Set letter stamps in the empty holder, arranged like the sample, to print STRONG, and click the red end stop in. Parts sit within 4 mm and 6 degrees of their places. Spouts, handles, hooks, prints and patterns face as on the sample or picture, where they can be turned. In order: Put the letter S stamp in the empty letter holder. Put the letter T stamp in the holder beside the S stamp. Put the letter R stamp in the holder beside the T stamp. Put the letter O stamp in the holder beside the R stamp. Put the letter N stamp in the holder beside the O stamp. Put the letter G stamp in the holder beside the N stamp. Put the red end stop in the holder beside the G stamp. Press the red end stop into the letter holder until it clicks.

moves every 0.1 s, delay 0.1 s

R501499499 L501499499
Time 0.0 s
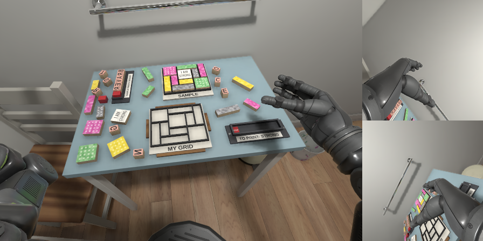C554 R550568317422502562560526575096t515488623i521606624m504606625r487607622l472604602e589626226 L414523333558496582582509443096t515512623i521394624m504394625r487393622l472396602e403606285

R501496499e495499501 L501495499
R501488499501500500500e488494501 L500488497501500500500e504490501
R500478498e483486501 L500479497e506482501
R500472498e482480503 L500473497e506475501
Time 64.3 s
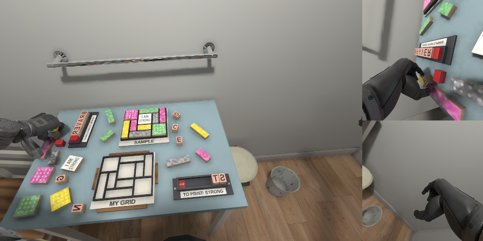C549 R659621338524592530474476593034t515513625i515580625m506543574r490540566l478539560e626595232 L370642358460587527446501416025t515482624i515427625m507456574r490460566l479461559e371543271

L501504500499500500500t501498500i500499500
L500503500
Lt503497500
hold
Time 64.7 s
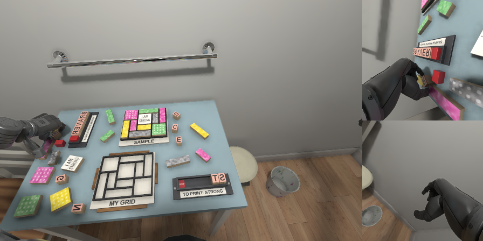C549 R659621338524592531474476593034t515513625i515580625m506543574r490540566l478539560e626595232 L370642358458587526447499415024t513481624i515427626m507456574r490460566l479461559e372542274

L500500501t504497500
L500498502
L500498503t504497500
L500500503
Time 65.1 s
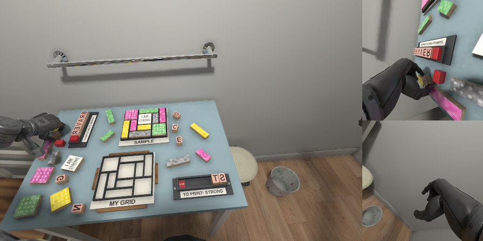C549 R659621338524592530474476593034t515513625i515580625m506543574r490540566l478539560e626595232 L370642358459587526446499416023t515480624i515427626m507456574r490460566l479461559e372542274

L500502502
L500504501
Le501501503
hold
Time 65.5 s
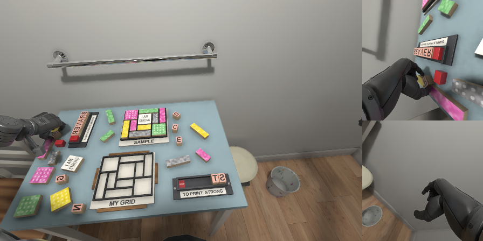C549 R659621338524592531474476593034t515513625i515580625m506543574r490540566l478539560e625595232 L370642359459587526447499416023t515480624i515427626m507456574r490460566l479461559e372542275

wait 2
Lt501497500i500502500
Lt500495500i500505500
Li500505500
Li500505500
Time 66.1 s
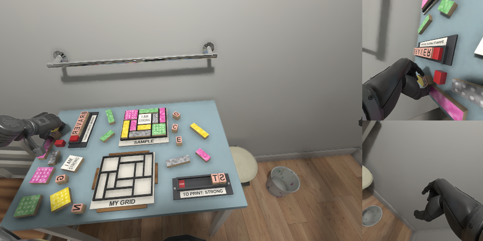C549 R659621338524592531474476593034t515513625i515580625m506543574r490540566l478539560e625595232 L370642359458587525447499415021t514479624i515429626m507456574r490460566l479461559e373541276

Lt502498500i500501500
Lt502495499i500505499m500500499r500500499l500500499
Lt502495499m500500497r500500497l500499498
L500500500l501500497
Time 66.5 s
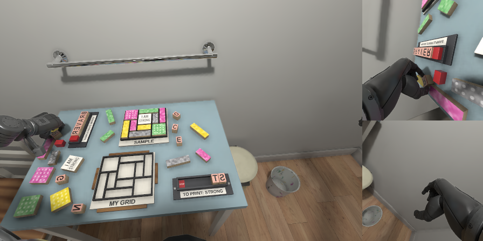C549 R659621338524592531474476593034t515513625i515580625m506543574r490540566l478539560e626595232 L370642359458587526447499415017t513477624i515433625m507456574r490460566l479461559e373542276

L500497501m500500497r500500497l501499498
L502496503m500500497r500499498l500500498
L504497505r500499498
L505499506l500500499
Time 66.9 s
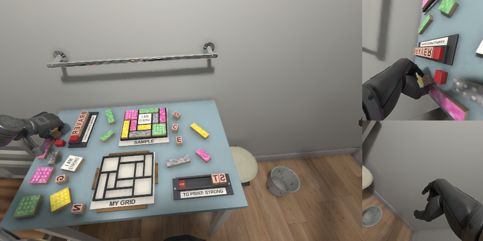C549 R659621338524592530474476593034t515513625i515580625m506543574r490540566l478539560e626595232 L370642359459587526446500416016t515476624i515434625m507456570r490460563l479460556e373541275

L505500506
L503502504
L501504501
L500504500
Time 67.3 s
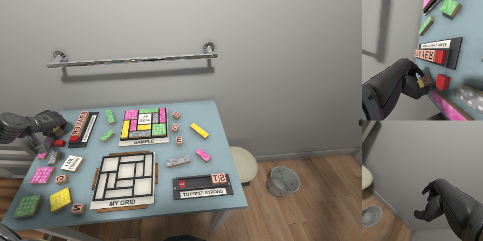C549 R659621338524592530474476593034t515513625i515580625m506543574r490540566l478539560e626595232 L372642362459587526446499416016t515476624i515434625m507456569r490459561l479460555e374541278

Lt499496499r500500499
L500501499
hold
Lt500496500i501505499
